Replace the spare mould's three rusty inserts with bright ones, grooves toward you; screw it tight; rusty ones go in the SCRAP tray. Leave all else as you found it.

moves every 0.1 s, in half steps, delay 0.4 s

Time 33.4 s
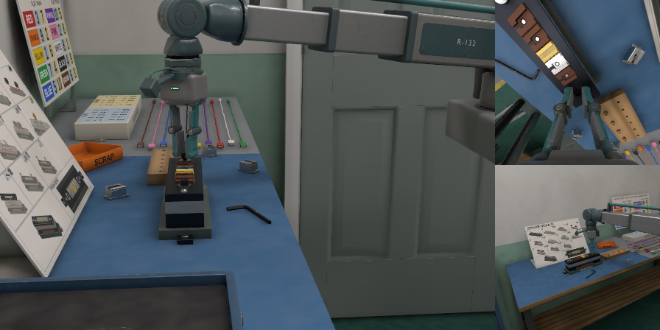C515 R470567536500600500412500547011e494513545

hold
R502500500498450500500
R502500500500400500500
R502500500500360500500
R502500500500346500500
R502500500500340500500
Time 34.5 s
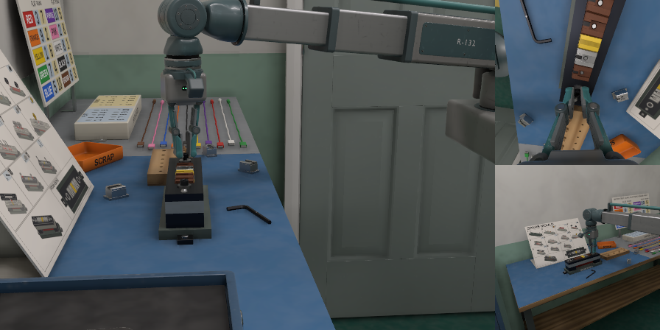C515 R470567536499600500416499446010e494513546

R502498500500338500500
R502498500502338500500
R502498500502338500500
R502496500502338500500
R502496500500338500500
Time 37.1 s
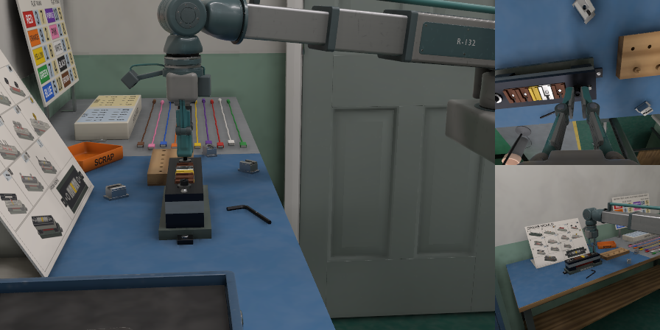C515 R470566536500600500500500600012e494512546

R501460482500570500500
R501468474500602500500
R504486470500622500500
R504496466500634500500
R504500466500638500500
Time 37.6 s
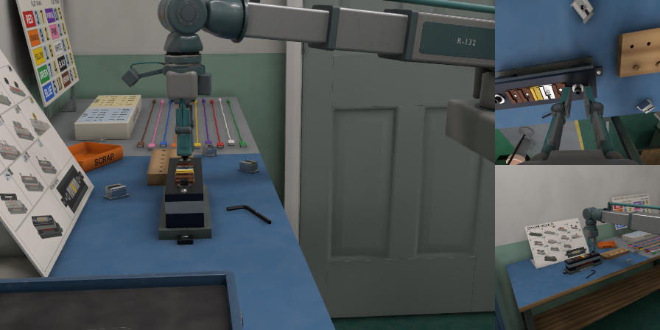C515 R471565536500600500507500600020e494511545

R502500466500638500500
R502500466500638500500
R502500466500638500500
R504502466498640500500
R504502466498640500500
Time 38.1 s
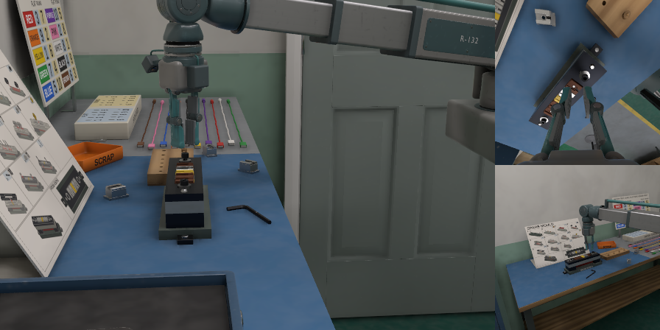C515 R471561530500600500576500565020e494507540

R504502466498640500500
R502500466500640500500
R502500466500640500500
R502500466500640500500
R504502466500638500500
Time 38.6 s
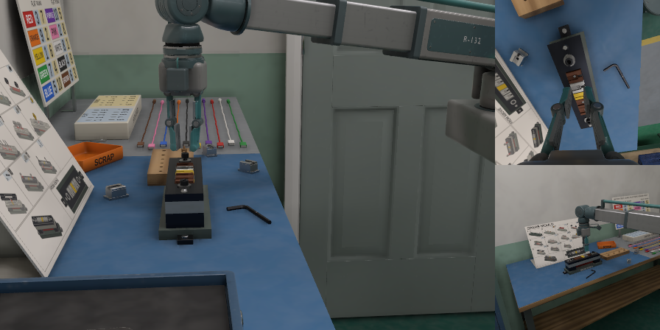C515 R472561523500600500597500475020e494507534

R504502466500638500500
R504502464500638500500
R502500466498640500500
R502500466498640500500
R502500466498640500500
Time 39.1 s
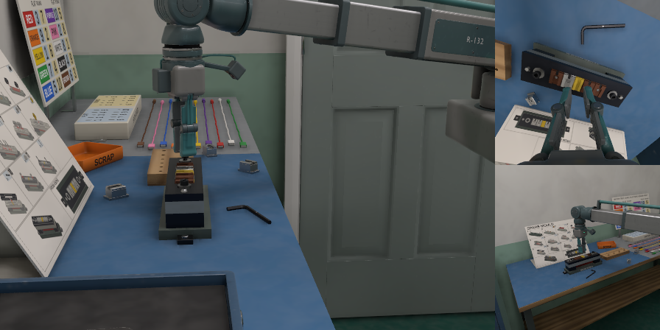C515 R472561516499600500535500406020e494507528

R504500466500640500500
R504500464500640500500
R504500466500640500500
R502502466500638500500
R502502466500638500500
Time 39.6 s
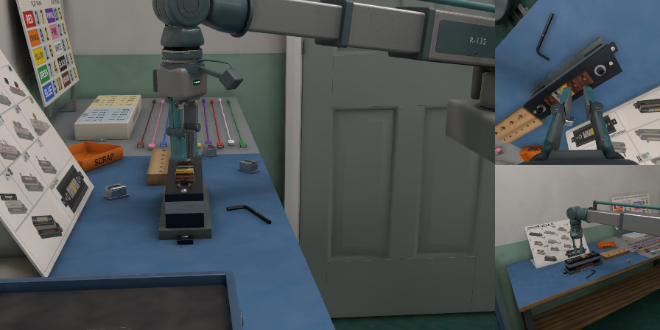C515 R473561509500600500435500424020e494508521

R502502466500638500500
R504512468500630500500
R503528474498612500500
R501538480498580500500
R501536490500546500500
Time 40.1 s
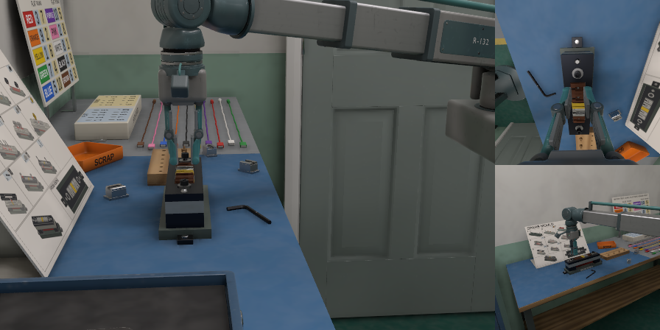C515 R473562503500600500400500500020e494508515

R500524494
R500514498
R500506500500502500480
hold
hold
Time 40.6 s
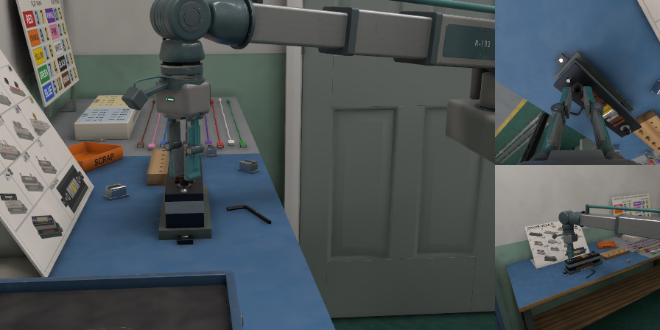C515 R474567498500600500425500566020e495513511

hold
hold
hold
hold
hold
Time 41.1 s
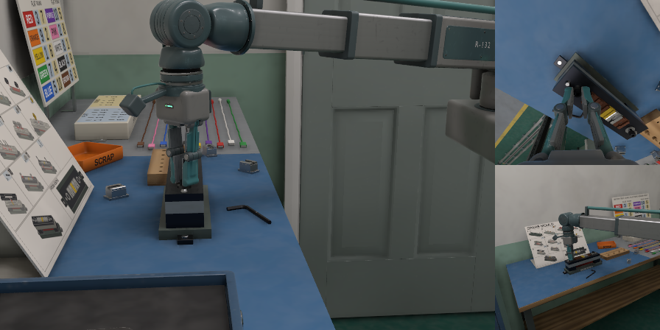C515 R473568498500600500426500567012e494513511

R502500498500454500500
R502500500500406500500
R502500498500366500500
R500500498500352500500
R502500498500348500500
R502500498500346500500
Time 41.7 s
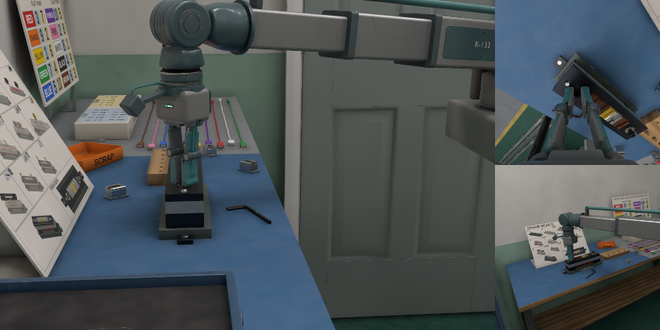C515 R474568498500600500419500559011e495513511

R502500498500346498500
R502500498500346498500
R502500498500346498500
R504500498500346498500
R504500498500344498500
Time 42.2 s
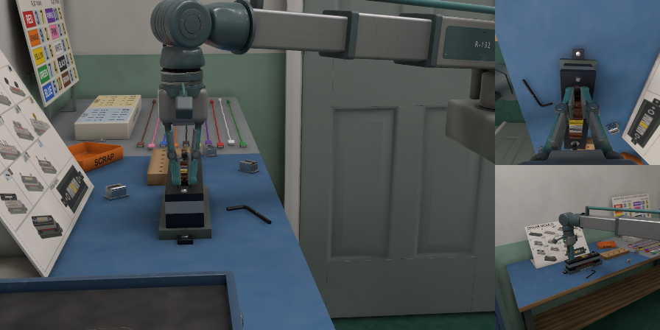C515 R473568498499600500407499464011e495513511

R504500498500346498500
R504500498500346498500
R504500500500346500500
R504500500500346500500
R504500500502346500500
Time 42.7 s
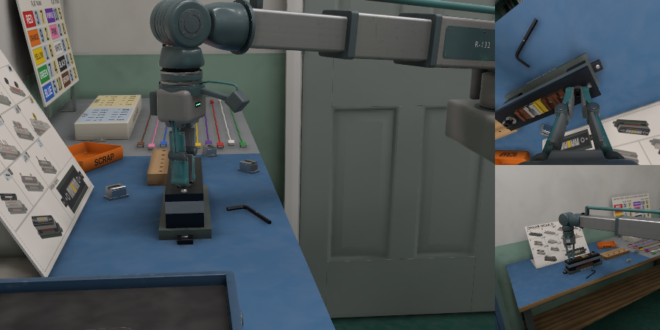C515 R473568498499600500475500403010e495513511

R504500500502346500500
R504500500502346500500
R504500502502346498500
R504500502502346498500
R502500502502346500500
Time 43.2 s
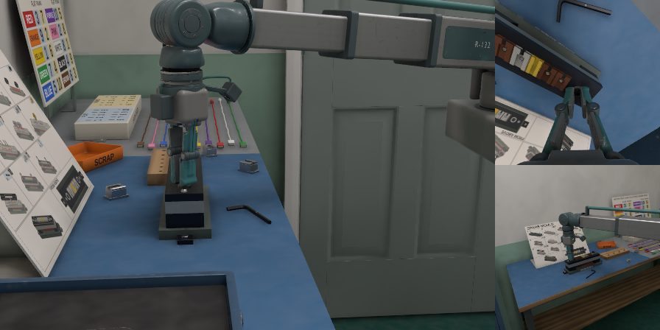C515 R473568497499600499572500431010e495513511

R502500502500344500500
R502500502500344500500
R502500502500346500500
R502500500500348500500
R500500500500350500500
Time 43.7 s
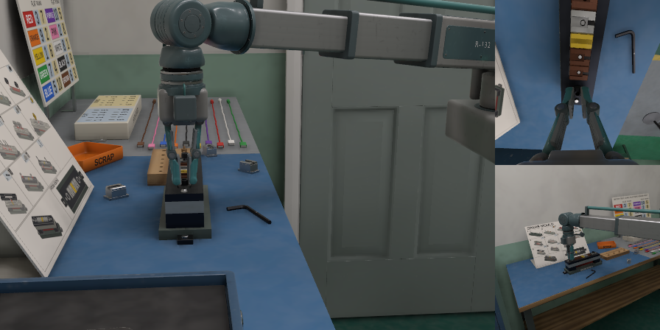C515 R473568497500600500596500529010e495513511

R500500500500360500500
R500500500500380500510
R500500500500418500508
hold
hold
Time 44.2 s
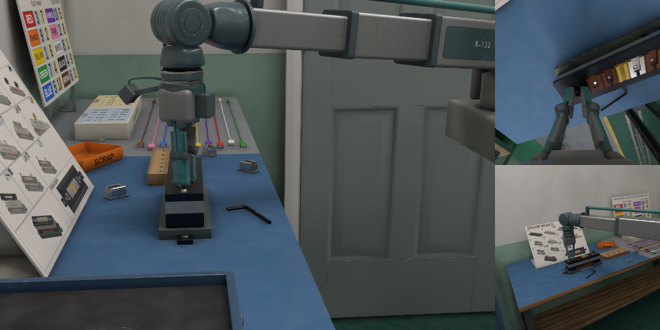C515 R474568497500600500511500599010e495513511

R500500500500504500500
R500500500500548500500
R500500500500598500500
R500500500500636500500
R500500500500654500500
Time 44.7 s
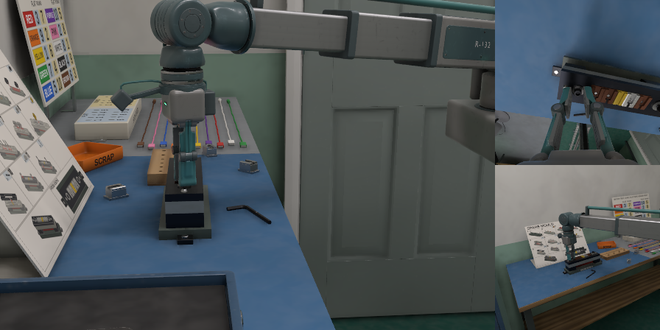C515 R474568497500600500467500594019e495513511

R500500500500660500500
R500500500500660500500
R500500500500662500500
R500500500500660500500
R500500500500662500500
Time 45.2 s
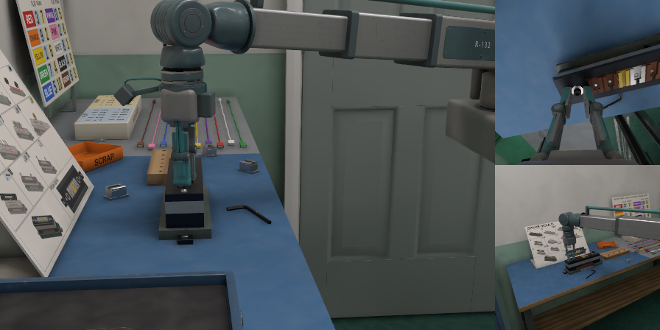C515 R474568497500600500528500596019e495513511

R500500500500662500500
R500500500500662500500
R500500500500662500500
R500500500500662500500
R500500500500662500500
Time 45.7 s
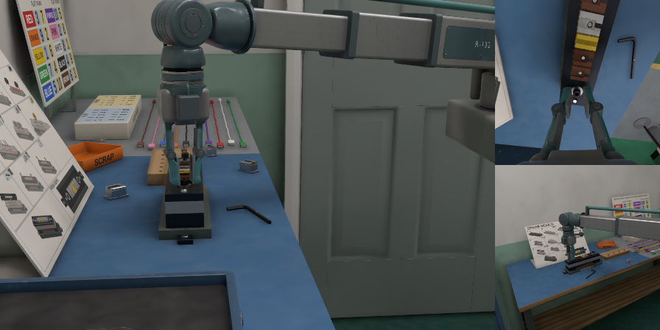C515 R474568497499600500598501518019e495513511

R500500500498662500500
R500500500498660500500
R500500500498660500500
R500500500500662500500
R500500500500662500500
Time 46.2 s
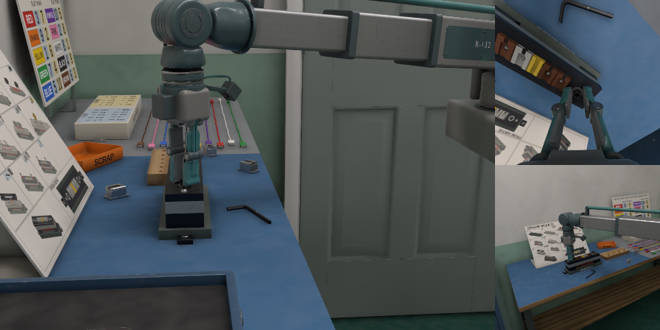C515 R474568497499600500550501413019e495513511

R500500500500662500500
R500500500500662500500
R500500500500662500500
R500500500498662500500
R500500500498652500500
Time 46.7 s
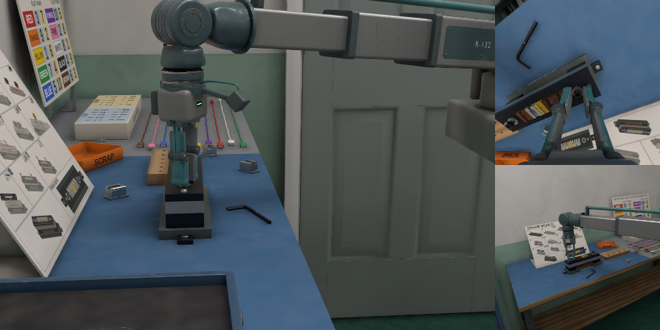C515 R474568497500600500444500417019e495513511

R500500500500612500500
R500500500500564500481
hold
hold
hold
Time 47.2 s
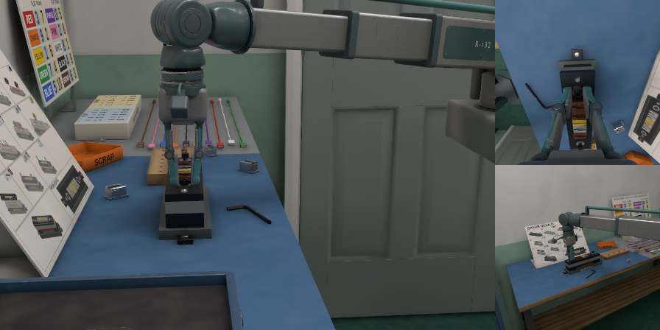C515 R474568497500600500400500502019e495513511

hold
hold
hold
hold
R502500500500452500500
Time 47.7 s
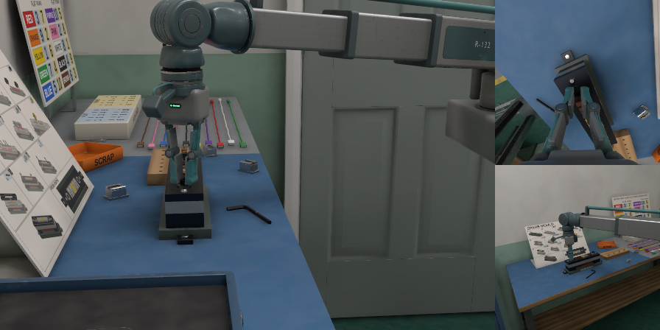C515 R473568498500600500405500530011e495513511

R502500500500406500500
R502500500500366500500
R502500500500352500500
R502500500500346500500
R502500500500346500500
R502500500500346500500
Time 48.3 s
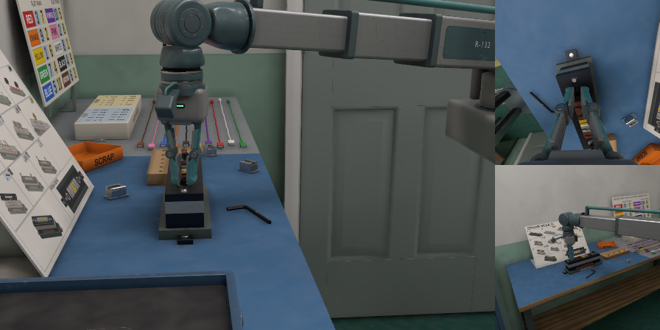C515 R473568498500600500400500503010e495513511

R502500500502346500500
R502500500502344500500
R502500500502344500500
R502500500500344500500
R502500500500346500500
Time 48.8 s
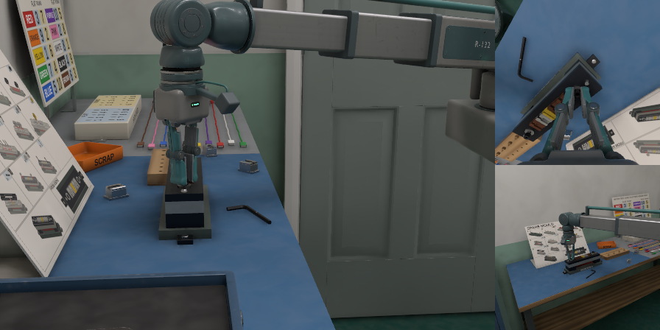C515 R473568498500600500447499415010e495513511

R502500500500346500500
R502500500500346500500
R502500500502346500500
R502500500502346500500
R502500500502344500500
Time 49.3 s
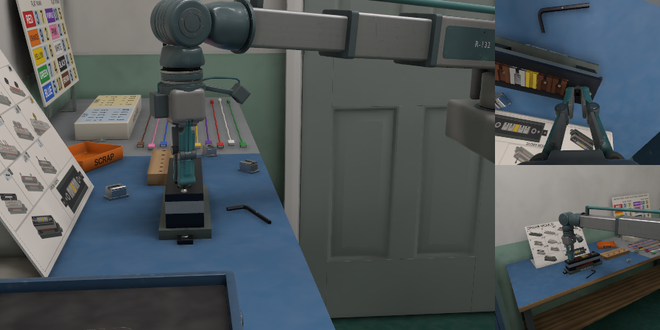C515 R473568497499600500548500412010e495513511

R502500500500344500500
R502500500500346500500
R502500500500346500500
R502500500500346500500
R502500500500346500500
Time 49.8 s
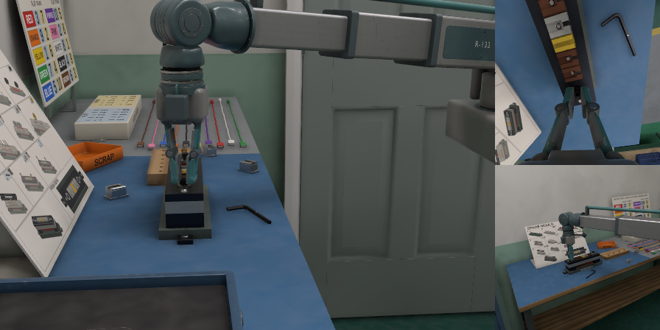C515 R473568497500600500600500509010e495513511

R502500500500346500500
R502500500500348500500
R502500500500360500500
R502500500500378500510
R502500500500418500508
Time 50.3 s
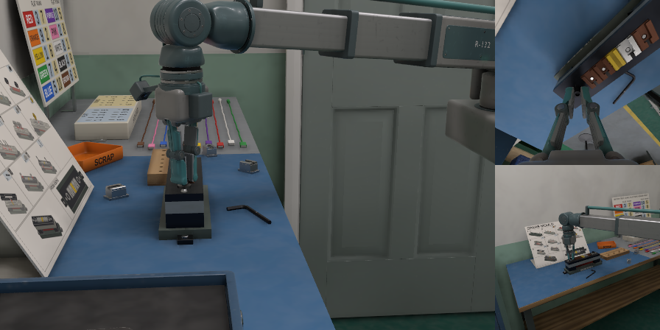C515 R473568497500600500551500586010e495513511

R502500500500454500500
hold
R500500500500502500500
R500500500500548500500
R500500500500598500500
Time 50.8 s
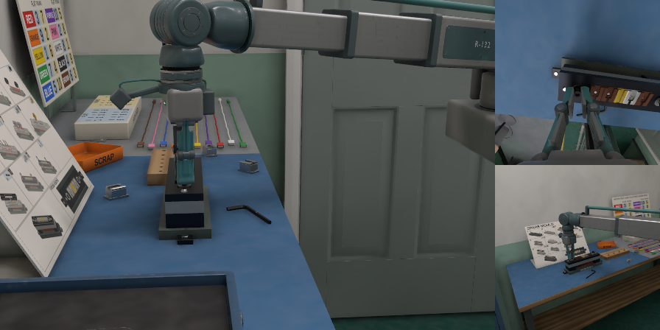C515 R474568497500600500469500595018e495513511

R500500500500636500500
R500500500500654500500
R500500500500660500500
R500500500500662500500
R500500500500662500500
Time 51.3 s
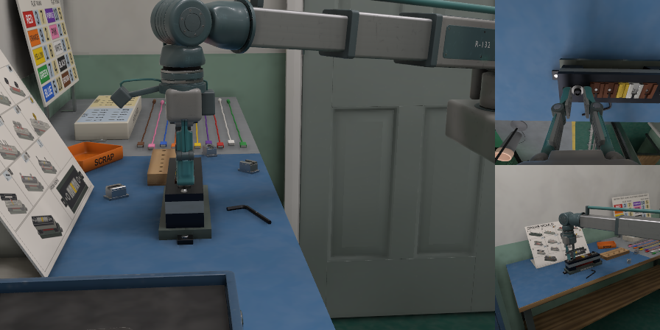C515 R474568497500600500496500600019e495513511

R500500500500660500500
R500500500500660500500
R500500500500660500500
R500500500500662500500
R500500500500662500500
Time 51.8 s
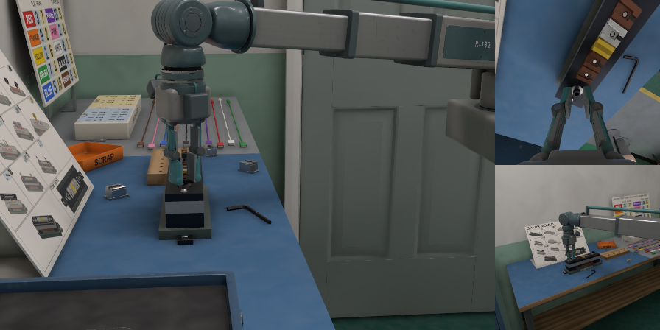C515 R474568498500600500587501549019e495513511

R500500500500662500500
R500500500500662500500
R500500500498662500500
R500500500498662500500
R500500500498662500500
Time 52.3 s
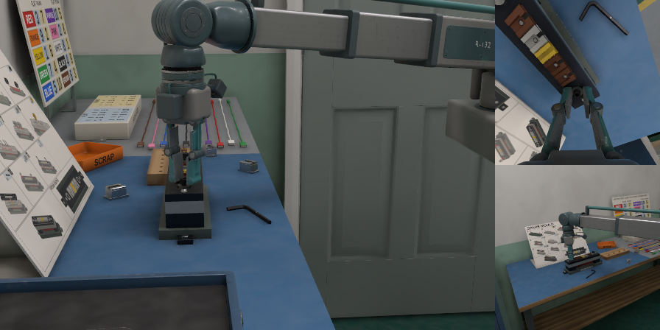C515 R474568498499600500582501443019e495513511

R500500500500662500500
R500500500500662500500
R500500500500660500500
R500500500500660500500
R500500500500662500500
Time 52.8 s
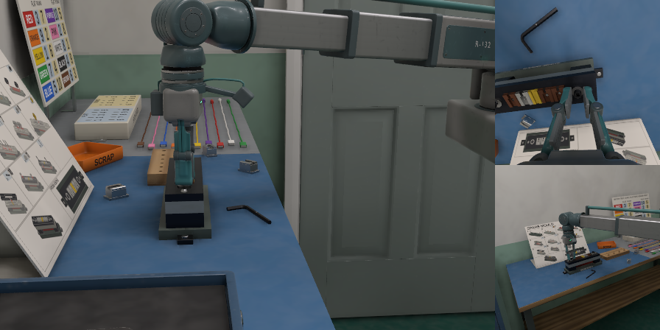C515 R474568498500600500474500403019e495513511

R500500500498662500500
R500500500498654500500
R500500500500612500500
R500500500500564500481
hold
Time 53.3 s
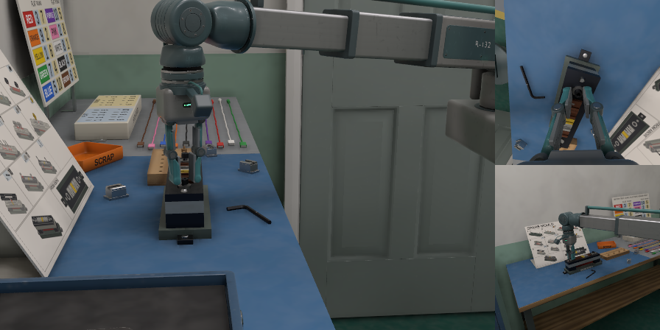C515 R474568498500600500405500470019e495513511

hold
hold
hold
hold
hold
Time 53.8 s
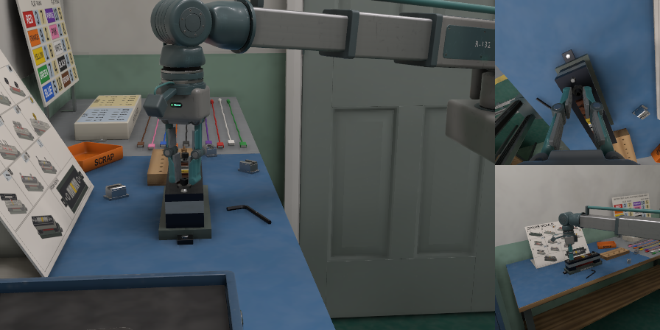C515 R474568498500600500405500530013e495513511

hold
R502500498500452500500
R502500498500406500500
R502500498500366500500
R502500498500352500500
R502500498500348500500
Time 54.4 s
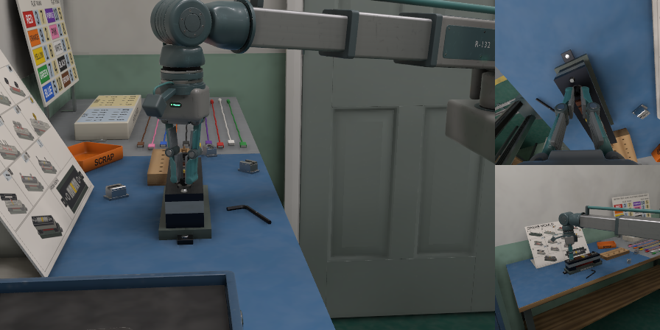C515 R473568498499600500404500529011e495513511

R502500498500346500500
R502500498500346500500
R502500498502346500500
R502500498502346500500
R504500500502344500500
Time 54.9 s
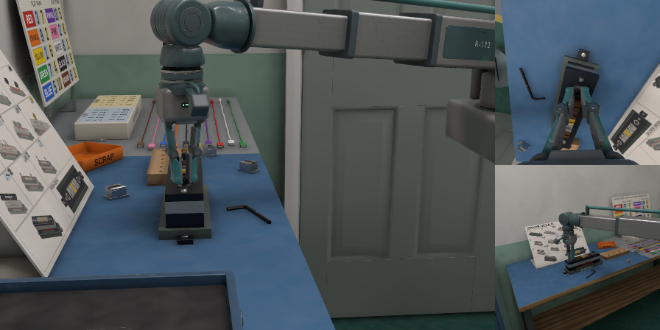C515 R473568498499600500417499444010e495513511

R504500500500344498500
R504500500500346498500
R504500500502346498500
R504500500502346500500
R504500500502344500500
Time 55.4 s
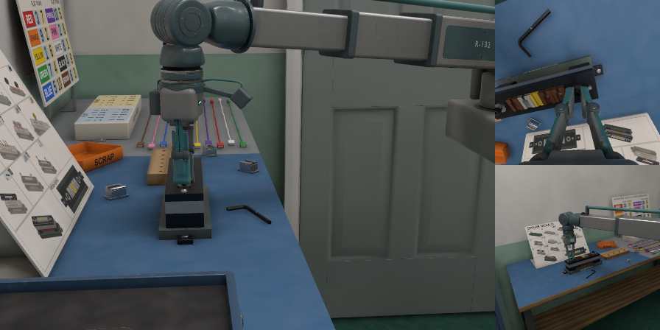C515 R473567497499600500508500400010e495513511

R504500500500344500500
R502500500502346498500
R502500500502346500500
R502500500502346500500
R502500500500346500500
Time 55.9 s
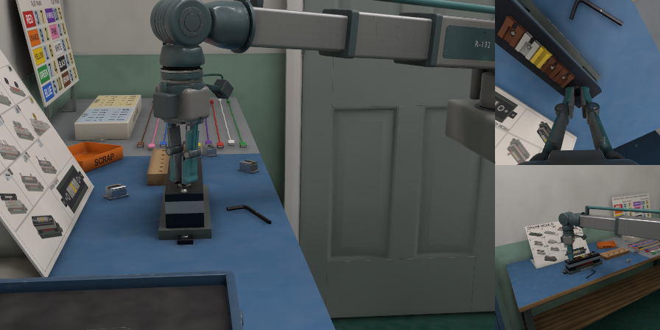C515 R473567497499600500585500448010e495513511

R502500500500346500500
R502500500500348500500
R502500500500348500500
R502500500500350500500
R502500500500360500500
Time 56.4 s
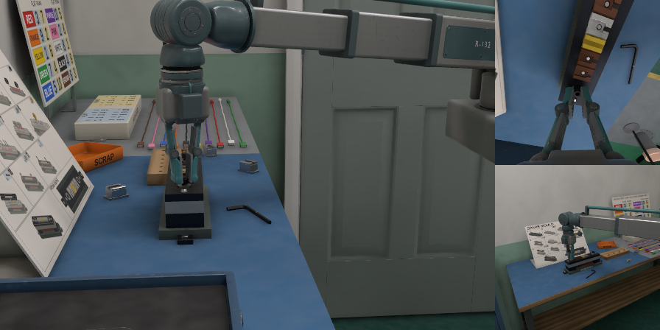C515 R473567497500600500587500549010e495513511

R502500500500380500510
R502500500500418500508
hold
hold
R498500500500504500500
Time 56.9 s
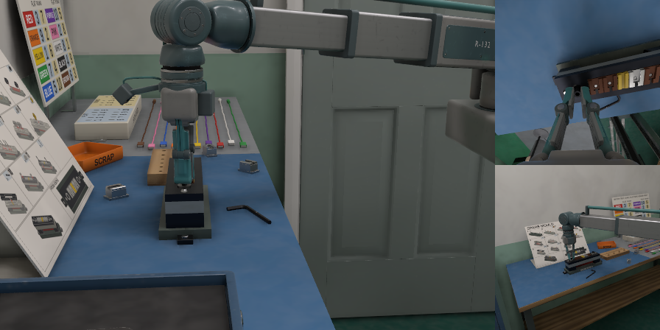C515 R474567498500600500493500600010e495513511

R498500500500548500500
R498500500500598500500
R500500500500636500500
R500500500500654500500
R500500500500660500500
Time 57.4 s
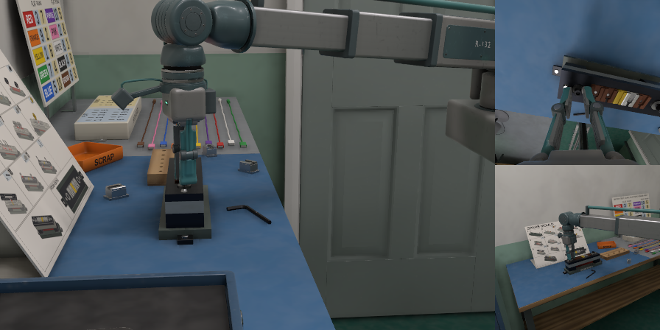C515 R474567497500600500467500594019e495513511

R500500500500662500500
R500500500500662500500
R500500500500660500500
R500500500500660500500
R500500500500660500500
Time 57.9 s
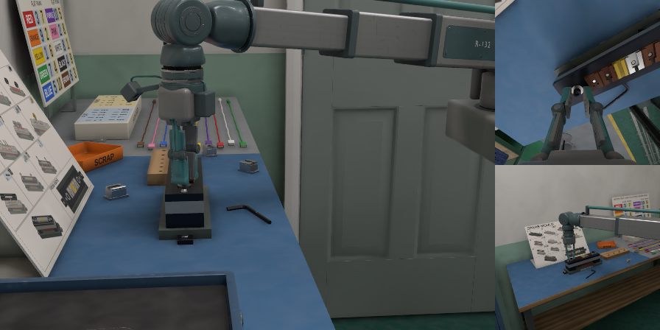C515 R474567497500600500558500582019e495513511

R500500500500662500500
R500500500500662500500
R500500500500662500500
R500500500498662500500
R500500500498662500500
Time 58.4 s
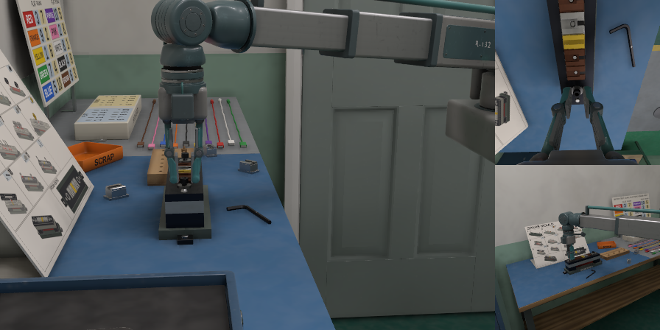C515 R474567497499600500600501496019e495513511

R500500500498662500500
R500500500500662500500
R500500500500662500500
R500500500500662500500
R500500500500660500500
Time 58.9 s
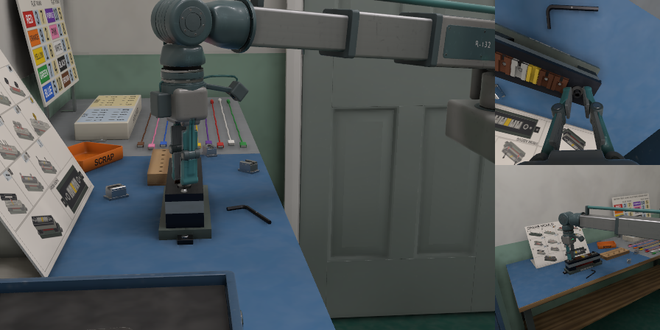C515 R474567497500600500529500404019e495513511

R500500500500660500500
R500500500500660500500
R500500500500662500500
R500500500498654500500
R500500500498612500500
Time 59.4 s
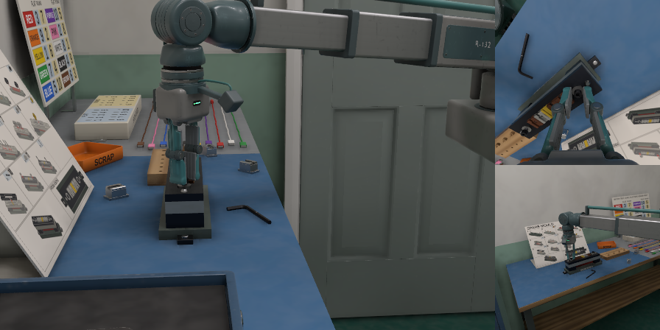C515 R474567497500600500435500424019e495513511

R500500500500564500481
hold
hold
hold
hold
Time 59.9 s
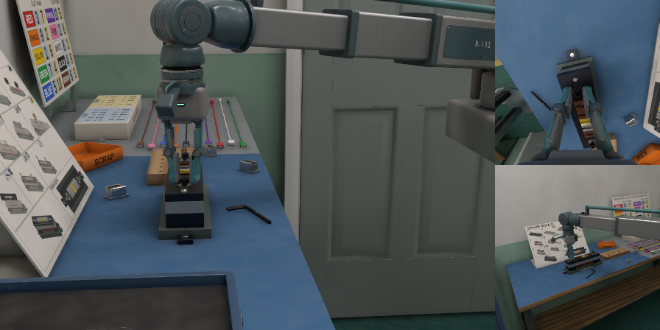C515 R474567497500600500403500523019e495513511

hold
hold
hold
R502500500500454500500
R502500500500406500500
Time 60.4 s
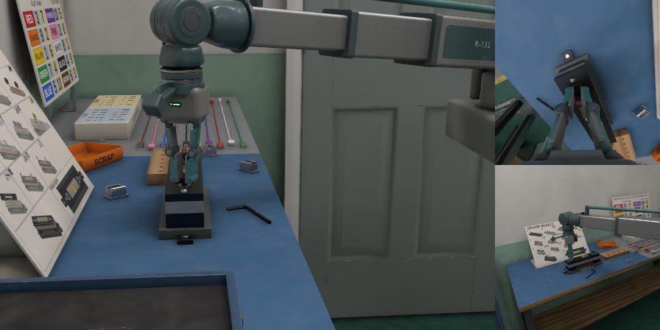C515 R473567498500600500405500530011e495513511

R502500498500366500500
R502500498500352500500
R502500498500348500500
R502500498500346500500
R502500500500346500500
R502500500500344500500
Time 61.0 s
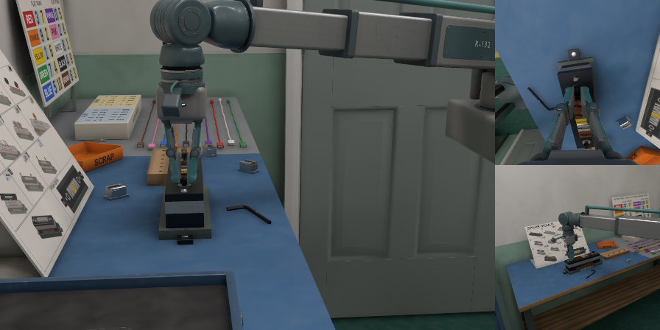C515 R473567498500600500400500493010e495513511

R502500500500344500500
R502500500500344500500
R504500500500346500500
R504500500502346500500
R504500500502346500500
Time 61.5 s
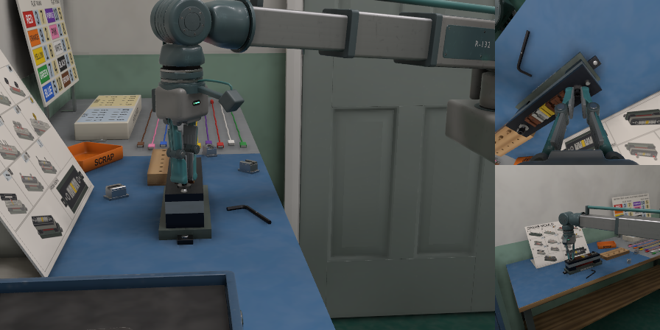C515 R473567498499600500456500410010e495513511

R502500500502346500500
R502500500502346498500
R502500500502346498500
R502500500502346500500
R502500500500346500500
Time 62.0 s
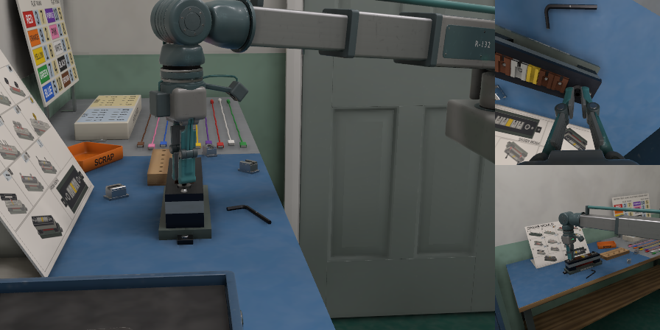C515 R473567497499600500565500424010e495513511

R502500500500346500500
R502500500500346500500
R502500500500346500500
R502500500500348500500
R502500500500348500500
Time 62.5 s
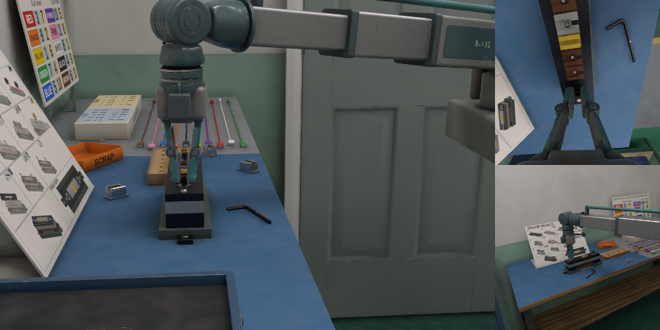C515 R473567497500600500600500509010e495512511

R502500500500350500500
R502500500500360500500
R502500500500380500510
R502500500500418500508
hold
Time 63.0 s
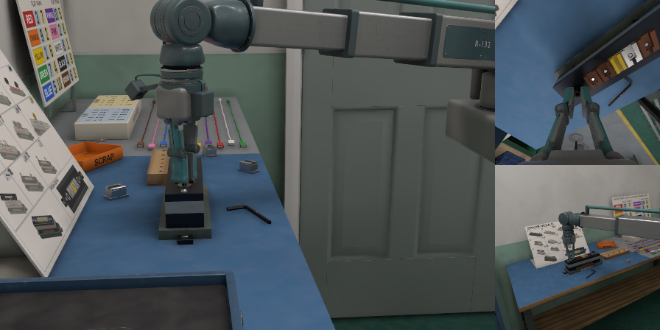C515 R474567497500600500531500595010e495512511

hold
R498500500500504500500
R498500500500548500500
R498500500500598500500
R500500500500636500500
